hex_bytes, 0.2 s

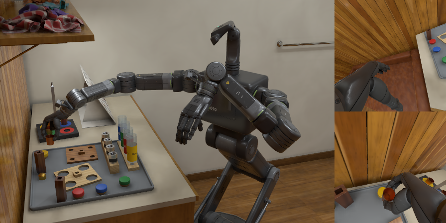R -530 734 1462, -13 94 -32, -93 -1 37, 30, tips 15 23 124, 24 68 125, 6 68 125, -10 41 57, -22 41 51. L 86 530 1097, 0 100 0, 67 0 74, 96, tips 15 12 123, 21 -106 124, 4 -106 125, -13 -107 122, -28 -104 102. Base. Camera 1665, 1 38 93, 100 -1 0

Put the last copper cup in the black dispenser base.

64C88270B7718069AFD8B8008008008008008008008008008018127F6800800800800800800800800800000800800800800800800800800800800800800800800800800800800
